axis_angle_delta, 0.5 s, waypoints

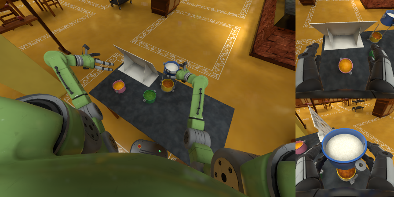R 675 -67 1052, 71 57 -41, 62 -78 -1, 101, tips 19 -60 148, 18 57 147, -18 54 147, -18 -55 147. L 571 407 1135, 71 -41 -57, -50 -86 0, 126, tips 18 74 147, 18 -74 147, -18 -74 147, -18 74 147. Base. Camera 98 14 1602, 47 9 -88, 19 -98 0

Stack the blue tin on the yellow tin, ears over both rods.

right position: -0.3 -0.6 -9.6; rotation: -0.65 0.52 -0.56 3.2; gripper: 8.6; thumb: 0.0 3.9 -0.2; index: 0.0 -5.9 -1.2; middle: 0.0 -5.4 -1.1; ring: 0.0 5.7 -1.2
left position: 0.0 0.0 0.0; index: 0.0 0.0 0.0; middle: 0.0 0.0 0.0; ring: 0.0 0.0 0.0
base: 0.0 0.0 0.0
